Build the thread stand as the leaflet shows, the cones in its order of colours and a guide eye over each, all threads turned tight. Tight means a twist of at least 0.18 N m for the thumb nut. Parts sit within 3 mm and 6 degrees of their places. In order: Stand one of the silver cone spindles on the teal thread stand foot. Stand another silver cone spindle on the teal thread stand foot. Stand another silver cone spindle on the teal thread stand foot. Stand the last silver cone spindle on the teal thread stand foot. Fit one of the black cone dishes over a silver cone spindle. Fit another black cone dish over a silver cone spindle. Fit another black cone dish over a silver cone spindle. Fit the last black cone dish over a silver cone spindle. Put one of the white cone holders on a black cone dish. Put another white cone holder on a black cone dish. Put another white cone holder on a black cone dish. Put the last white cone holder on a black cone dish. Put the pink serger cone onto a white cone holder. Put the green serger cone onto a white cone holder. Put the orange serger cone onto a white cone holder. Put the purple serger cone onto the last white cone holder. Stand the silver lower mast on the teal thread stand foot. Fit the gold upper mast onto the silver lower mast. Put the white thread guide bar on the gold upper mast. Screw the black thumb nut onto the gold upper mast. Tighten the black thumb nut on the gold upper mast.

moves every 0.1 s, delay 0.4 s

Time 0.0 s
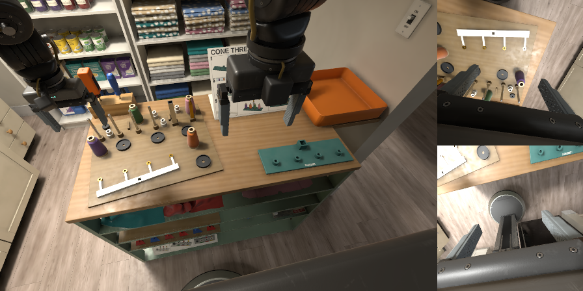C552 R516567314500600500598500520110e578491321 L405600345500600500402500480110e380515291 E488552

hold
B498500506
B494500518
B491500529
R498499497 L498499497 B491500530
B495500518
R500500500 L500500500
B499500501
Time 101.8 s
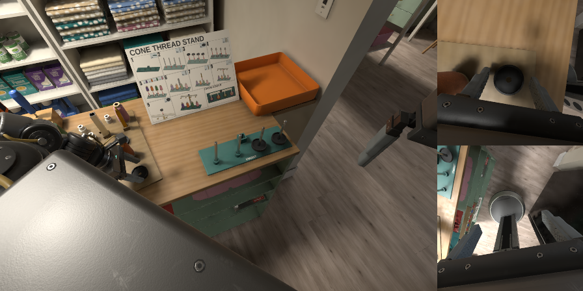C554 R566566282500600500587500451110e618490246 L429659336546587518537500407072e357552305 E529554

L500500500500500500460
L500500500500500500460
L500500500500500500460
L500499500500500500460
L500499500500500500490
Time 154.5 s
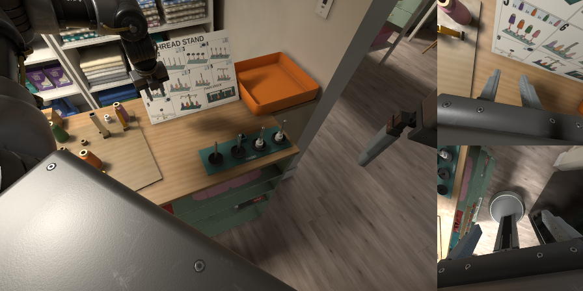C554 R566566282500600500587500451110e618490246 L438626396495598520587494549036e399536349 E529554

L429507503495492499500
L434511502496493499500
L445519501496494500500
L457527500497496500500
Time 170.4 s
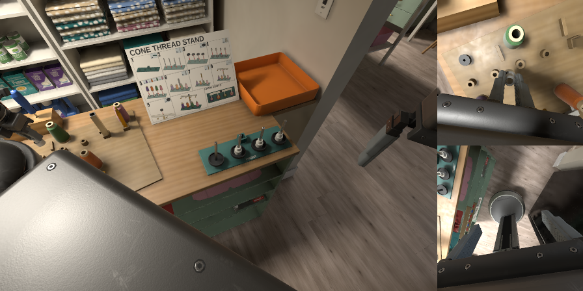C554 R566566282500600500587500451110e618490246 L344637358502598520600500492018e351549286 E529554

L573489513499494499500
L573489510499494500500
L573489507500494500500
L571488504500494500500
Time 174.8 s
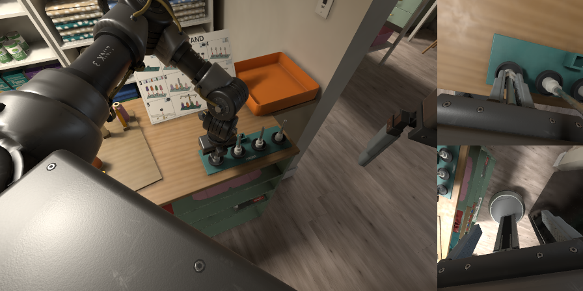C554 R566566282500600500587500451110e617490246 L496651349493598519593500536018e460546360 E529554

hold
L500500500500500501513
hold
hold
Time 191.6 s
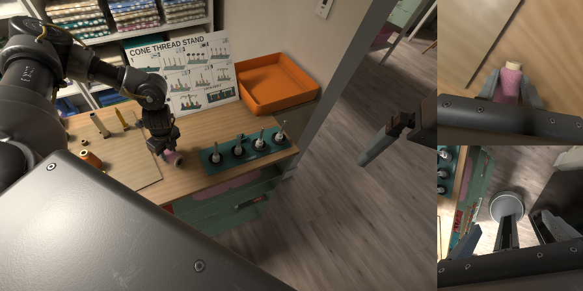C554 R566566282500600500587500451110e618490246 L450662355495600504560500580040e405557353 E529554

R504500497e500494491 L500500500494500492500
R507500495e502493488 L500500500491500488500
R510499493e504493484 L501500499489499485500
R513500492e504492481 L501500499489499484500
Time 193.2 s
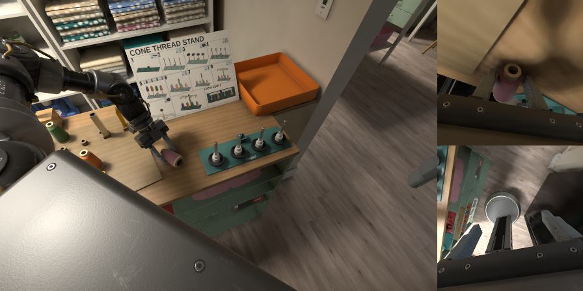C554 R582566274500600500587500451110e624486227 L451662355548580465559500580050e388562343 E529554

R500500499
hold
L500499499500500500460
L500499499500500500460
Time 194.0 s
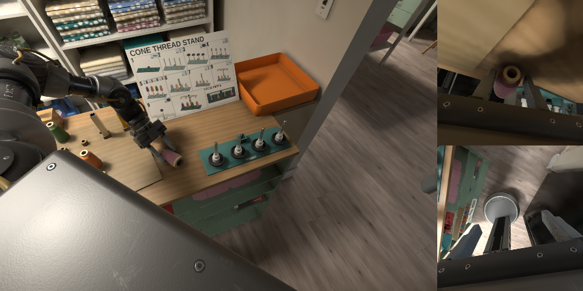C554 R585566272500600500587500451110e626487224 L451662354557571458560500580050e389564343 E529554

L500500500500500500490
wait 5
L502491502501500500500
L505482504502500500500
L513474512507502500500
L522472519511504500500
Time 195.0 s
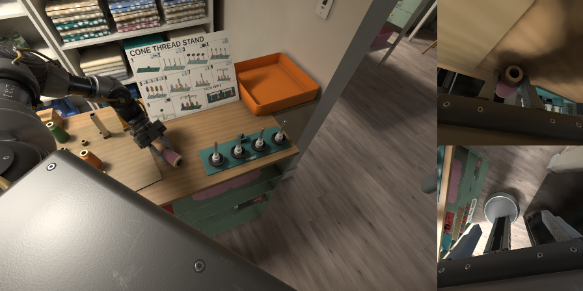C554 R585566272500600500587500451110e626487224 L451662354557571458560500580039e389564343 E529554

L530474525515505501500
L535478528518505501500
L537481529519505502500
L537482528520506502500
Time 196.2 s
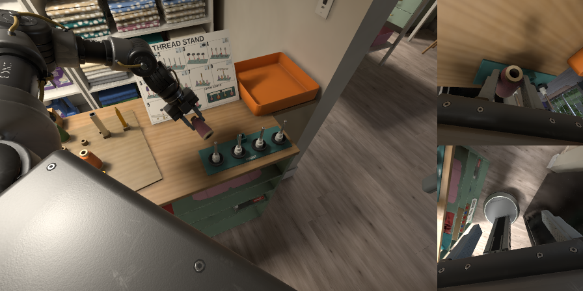C554 R585566272500600500587500451110e626487224 L481640376548587493573465559039e399552351 E529554

L538481509518507506500e539485512
L538482507518507506500e543483511
L538482505518507506500
L538483503518506507500
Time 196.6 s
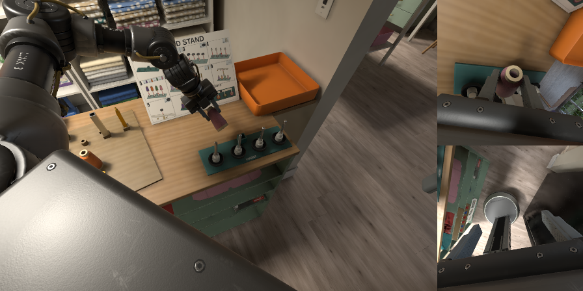C554 R585566272500600500587500451110e626487224 L496634382542590510580457542039e411548356 E529554

L538482501518506508500
L539482499517506508500
L539482497517506509500
L539484495517506509500
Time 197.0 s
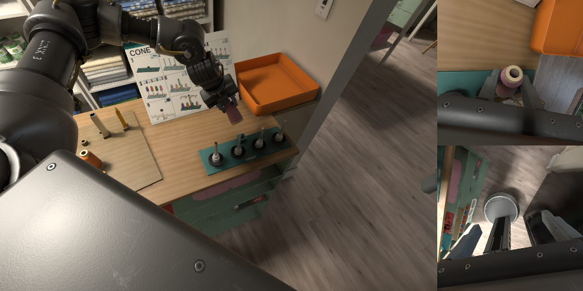C554 R585566272500600500587500451110e626487224 L509628385537589526586456526039e426543360 E529554

L539483493517506510500e565483490
L539484491517506510500e567484485
L540484488517505510500e568486480
L540486486516505510500e569490475
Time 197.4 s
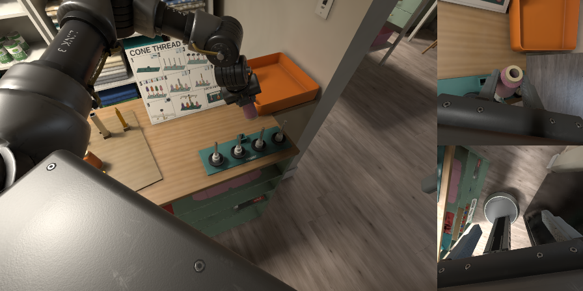C554 R585566272500600500587500451110e626487224 L525621384530584545593463508039e446537361 E529554

L539489485516505511500
L537492484515505511500e566494465
L533496484513504509500e560495463
L527499486511502507500e549499466
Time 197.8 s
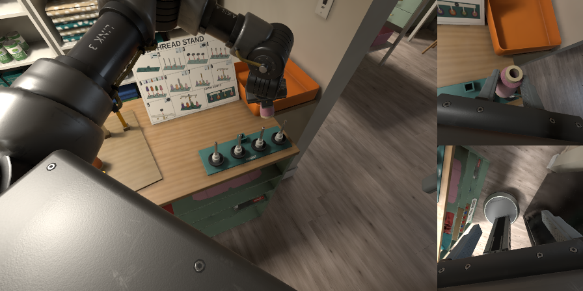C554 R585566272500600500587500451110e626487224 L539615382524577559596474495039e471531356 E529554

L517505491507501505500
L509510495504501503500
hold
L500504500
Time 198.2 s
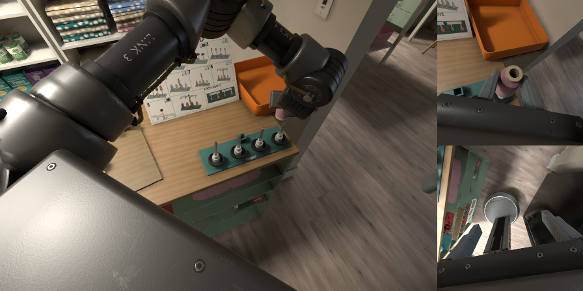C554 R585566272500600500587500451110e625487224 L554612375518566573598491484039e496529344 E529554

hold
hold
hold
hold
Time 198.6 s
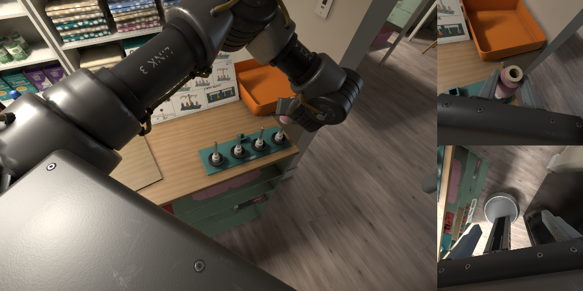C554 R585566272500600500587500451110e626487224 L558615373516562576598495483039e505532338 E529554

L499504500
L499507500
L499513500
L500518500
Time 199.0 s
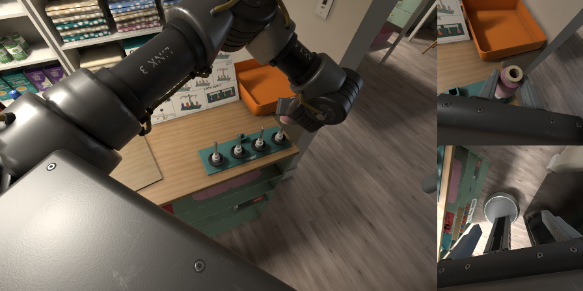C554 R585566272500600500587500451110e626487224 L558615373516563576598495483039e505532338 E529554

L500528500
L500535500
L499538500
L499534500
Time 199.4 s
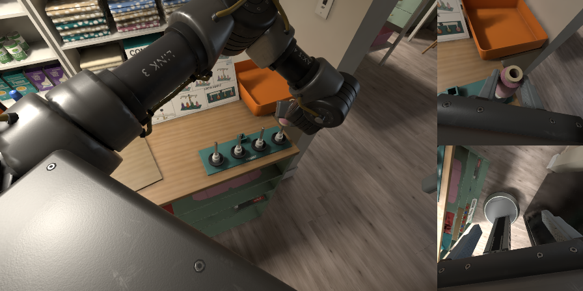C554 R585566272500600500587500451110e626487224 L558618373516563576598495483039e505533338 E529554

L500525499
L500517499
L500508499
hold
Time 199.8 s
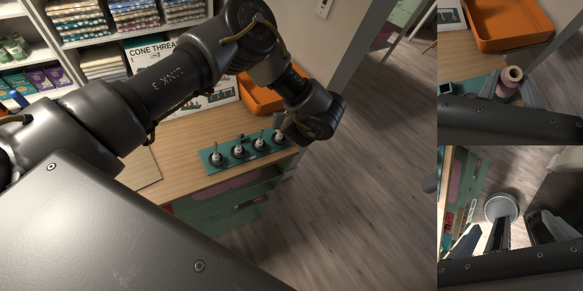C554 R585566272500600500587500451110e626487224 L558630373516563576598495483039e507543338 E529554

hold
hold
L499500500
L499503500
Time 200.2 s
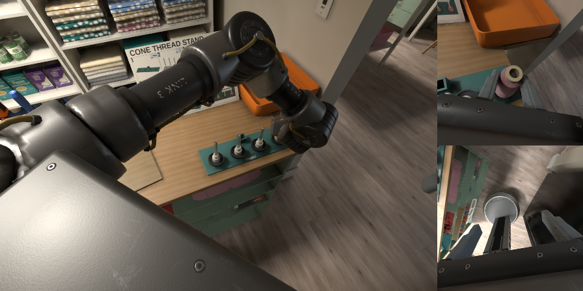C554 R585566272500600500587500451110e626487224 L558638373516563576598495483039e508549337 E529554

L500505500500500501500
L500506500e499508502
L500506500e496511504
L499507500e496511503
L500507500e497510503
L500506499e498509501
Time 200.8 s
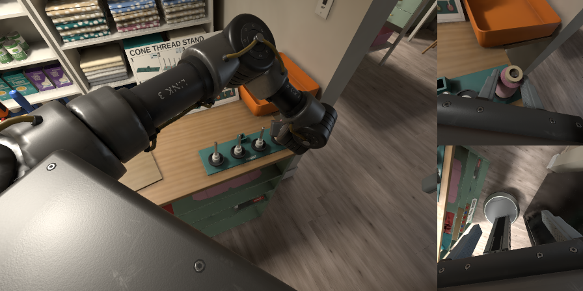C554 R585566272500600500587500451110e626487224 L558639373516563576598496483039e508550337 E529554

L500506499
L500505500
L500504500
hold
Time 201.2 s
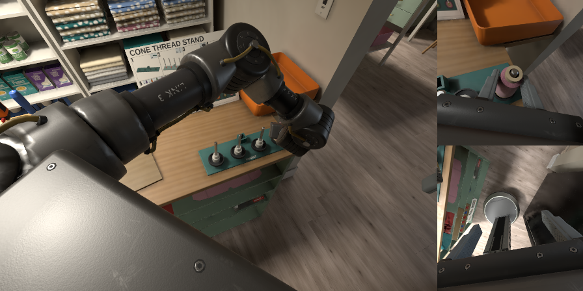C554 R585566272500600500587500451110e626487224 L558641373516563576598496483039e507554338 E529554

L500500500
hold
hold
hold
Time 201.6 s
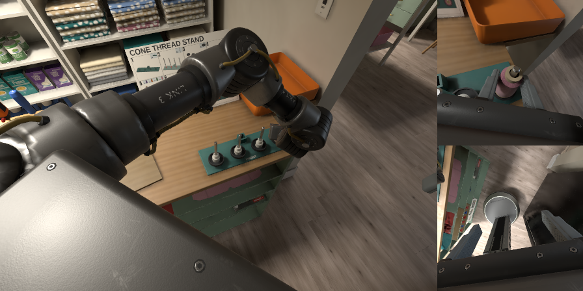C554 R585566272500600500587500451110e626487224 L558643373516563576598496483039e506556338 E529554

hold
hold
L500500500500500500513
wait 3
L499497500
L499486500
L498474500
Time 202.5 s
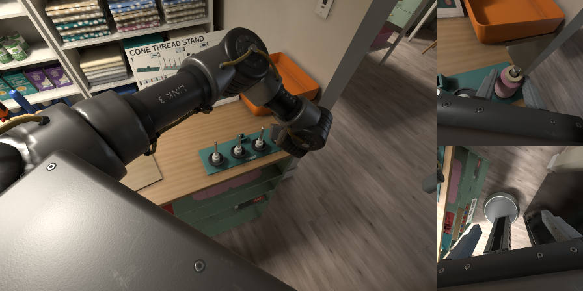C554 R585566272500600500587500451110e626487224 L558643373516563576598496483051e506556338 E529554

L495461501499499499500
L488456502e489463509
L479457504498499499500e486455509
L468465506497498500503e480455510
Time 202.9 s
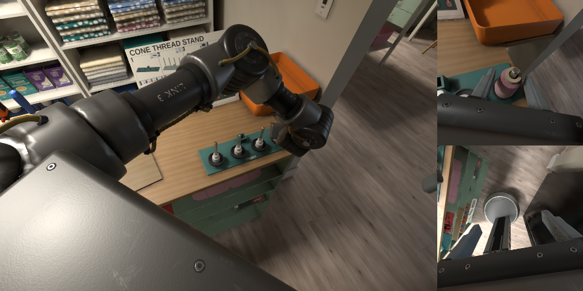C554 R585566272500600500587500451110e626487224 L558640373516563576598496483052e506555338 E529554

L457475508496497500500e475458511
L447484510496497500500e465466516
L437493512495496500500e454477522
L430499512494496499500e442484526
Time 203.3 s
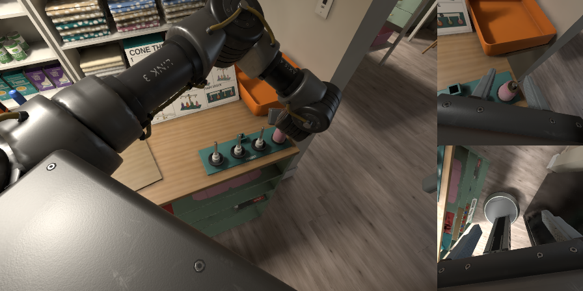C554 R585566272500600500587500451110e625487224 L552624374516564575599494484052e502542342 E529554

L426502511493495499500
L424503510493495499500
L425503509494495500500e425501520
L424503508494495500500e419502515
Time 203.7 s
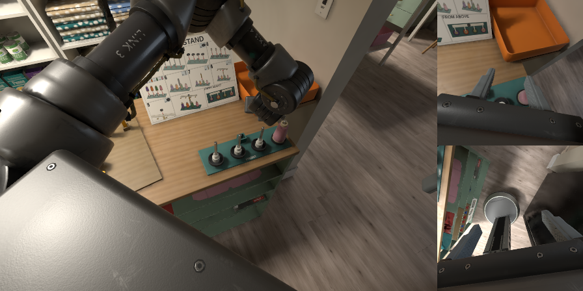C554 R585566272500600500587500451110e625487224 L531619378513568572599493488055e489528348 E529554

L426503507494495500500
L426503506494495500500
L425503505494495500500e403518494
L425503504494495500500e397525484
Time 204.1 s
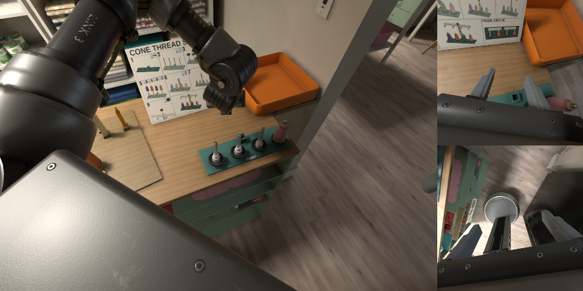C554 R585566272500600500587500451110e626487224 L503619382510574567599491495055e462525357 E529554

L424503504494495500500
L424503503494495500500e406527463
L425503501495495500500
L425503500495494500500
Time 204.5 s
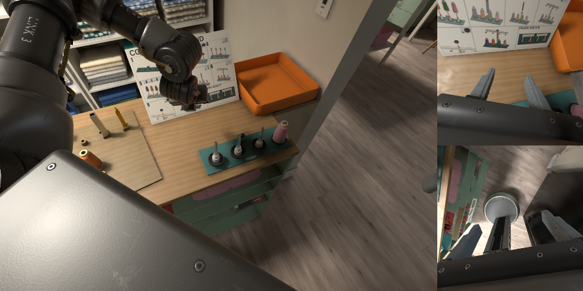C554 R585566272500600500587500451110e626487224 L474621384506579561600491502055e428528358 E529554

L426502499495494500500
L426503499494494500500
L425503498495495500500
L424504497495495500500
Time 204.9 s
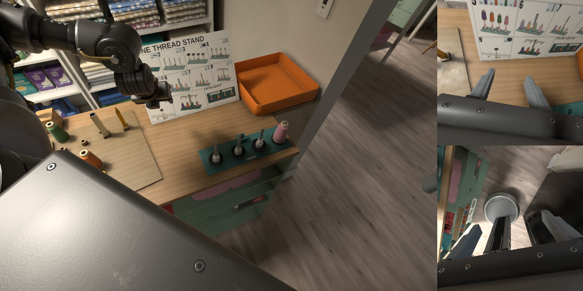C554 R585566272500600500587500451110e626487224 L445622385502583555599491509055e391539345 E529554

L425504496495495501500
L426505495495494501500e477522456
L426506494495494501500
L425506493495494501500
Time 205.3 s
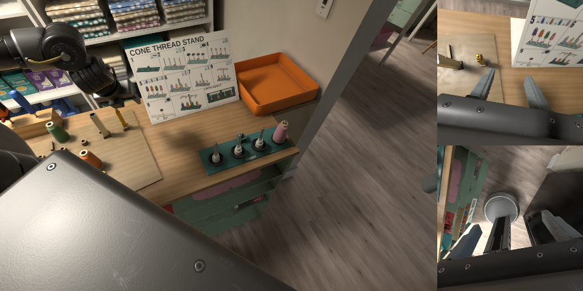C554 R585566272500600500587500451110e626487224 L416623384499587549598492517055e368549323 E529554

L425507492495494502500e489501472
L426508491495494502500e492499478
L427509491495494502500e494499482
L431511491496494501500e496501487
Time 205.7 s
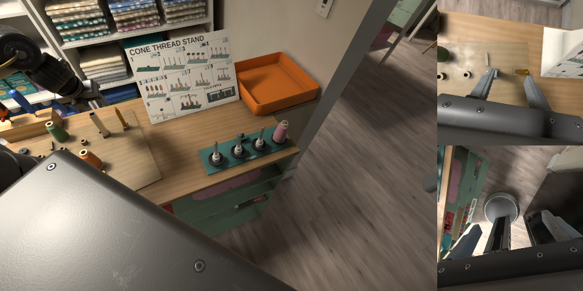C554 R585566272500600500587500451110e626486224 L388625382495590543597494525055e357557305 E529554

L440513491496495501500e498499493
L451514492497496502500e499499498
L468514496e500499501
L482513498e500500502
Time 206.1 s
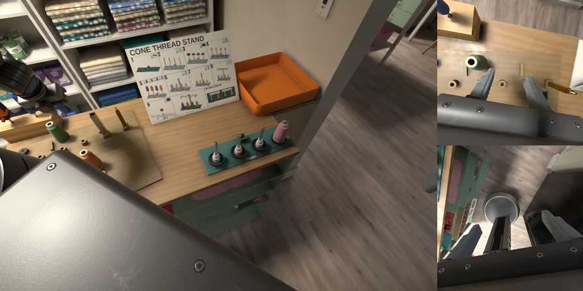C554 R585566272500600500587500451110e626487224 L359628379491593536595497532055e354558296 E529554

L493507499500499501500e501503503
Le500501501
L501500500
hold
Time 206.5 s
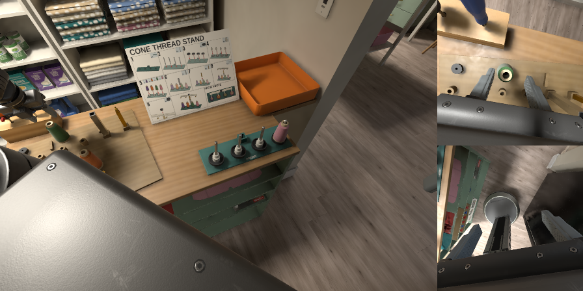C554 R585565272500600500587500451110e626486224 L342633376488594532593499536055e354557294 E529554

hold
L500501500
L500508500
L500515501
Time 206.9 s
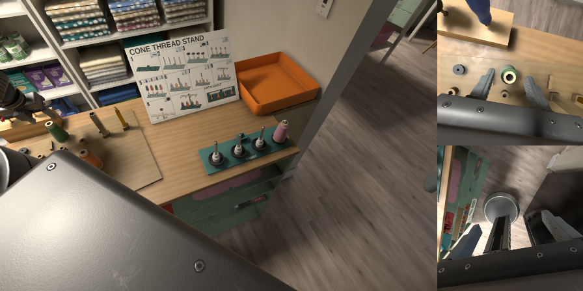C554 R585565272500600500587500451110e626486224 L341634376487594532593500537055e354557294 E529554

L500521500
L500520500
L500517499
L500511500
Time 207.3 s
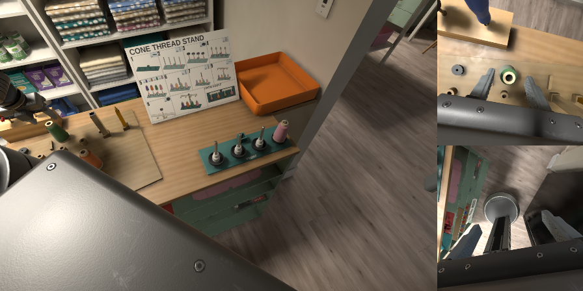C554 R585565272500600500587500451110e625486224 L341636376487594532593500537055e354557294 E529554

L500506500
hold
hold
L500499500500500500460
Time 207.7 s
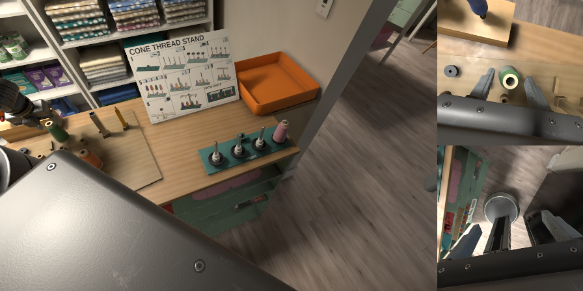C554 R585565272500600500587500451110e626486223 L341643376487594532593500537055e354558296 E529554

L500499500500500500460
L500500500500500500460
L501500500500500500460
L500500499499500500462
hold
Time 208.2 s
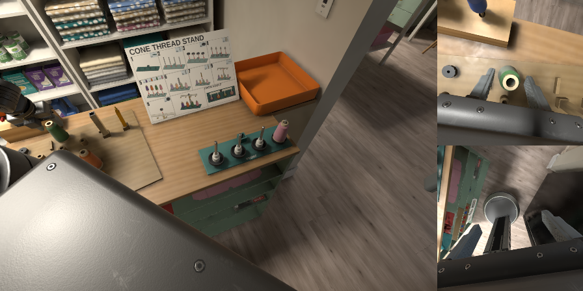C554 R585565272500600500587500451110e625486223 L341644376487594532593500537055e354558296 E529554

hold
L500500500
hold
hold
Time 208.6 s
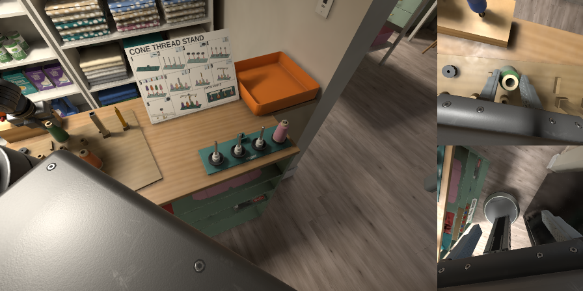C554 R585565272500600500587500451110e625486223 L341644376487594531593500537036e354558297 E529554

L501489501e500504496
L504478502e499500494
L509468505e500497499
L515466507500501500500
L524465513
L530467517
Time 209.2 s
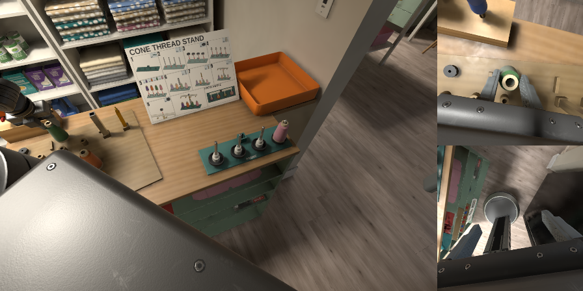C554 R585566272500600500587500451110e626487223 L341643376487594531593500537036e354559296 E529554

L539469521
L546471523
L553473525500501500500
L557475525
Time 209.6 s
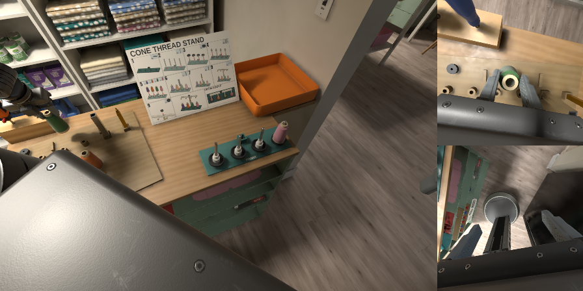C554 R585567272500600500587500451110e626487224 L348631380488594532593500537036e354558297 E529554

L562478524
L566480523499501500500
L569483522499502500500
L570484520
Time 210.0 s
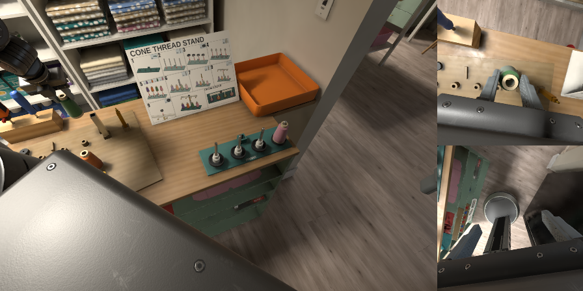C554 R585567272500600500587500451110e626487224 L363621387488594532593500536036e358554307 E529554

L571486517e535479539
L572487513500501500500e539472538
L572487510e543464535
L572488506500502500500e545467532
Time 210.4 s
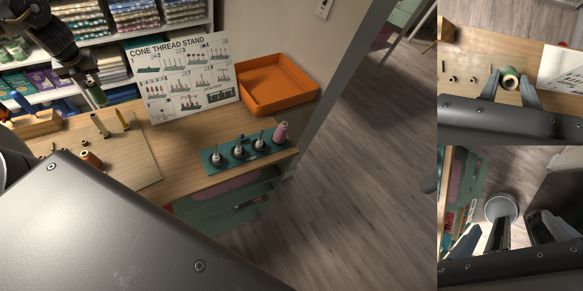C554 R585567272500600500587500451110e626487224 L391613398488594532594500534036e367548323 E529554

L574490504e549469530
L574493500e553472528
L574494497500501500500e556474525
L574494493e558478522
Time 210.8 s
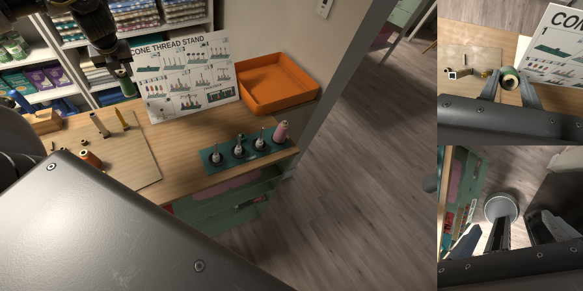C554 R585566272500600500587500451110e626486224 L418607403488594532594500534036e382537338 E529554

L573494489500502500500e559478517
L573494486e560479513
L572494483e561483510
L571496480500501500500e562485506
